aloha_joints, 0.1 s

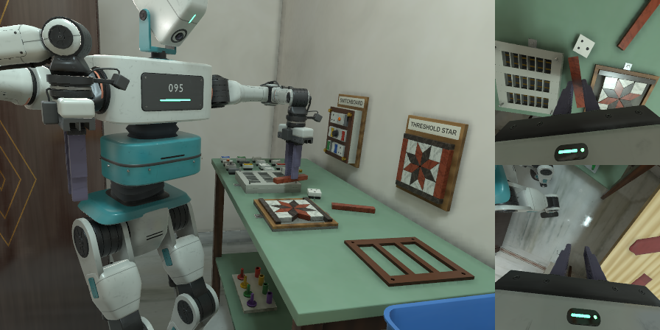R joints 129 82 -109 133 -73 101 -25, 300 -330 180, 0 0 -100, 97 -25 0, 33. L joints 102 94 -101 133 90 -91 -67, 296 379 86, 0 1 -100, 96 -28 0, 22. Torso joints 339. Base. Camera 905 -571 392, -63 74 -25, 75 66 6
[1.782, 1.635, -1.771, 2.321, 1.562, -1.590, -1.172, 0.17, 2.256, 1.438, -1.909, 2.316, -1.274, 1.764, -0.430, 0.26, 0.339, 0.000, 0.000, 0.000]

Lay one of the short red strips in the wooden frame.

[1.756, 1.466, -1.758, 2.329, 1.581, -1.550, -1.204, 0.00, 2.256, 1.439, -1.909, 2.316, -1.274, 1.764, -0.431, 0.26, 0.339, 0.000, 0.000, 0.000]
